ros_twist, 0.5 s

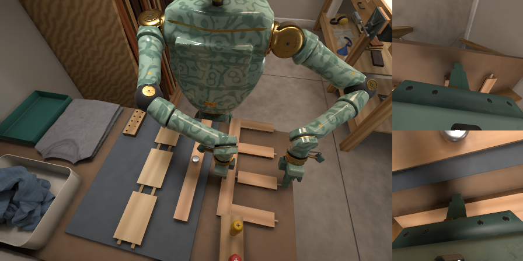R 429 100 816, 0 -1 -100, -100 -2 0, 0. L 422 350 822, 36 2 -93, 93 1 36, 0. Base. Camera 780 112 1569, -57 -17 -80, -24 97 -3

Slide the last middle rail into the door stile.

right_twist: {linear: {x: 0.000, y: 0.007, z: 0.000}, angular: {x: 0.00, y: 0.00, z: 0.00}}
right_gripper: {position: 0.000}
left_twist: {linear: {x: 0.001, y: -0.022, z: 0.001}, angular: {x: 0.00, y: 0.00, z: 0.00}}
left_gripper: {position: 0.000}
cmd_vel: {linear: {x: 0.000, y: 0.000}, angular: {z: 0.000}}
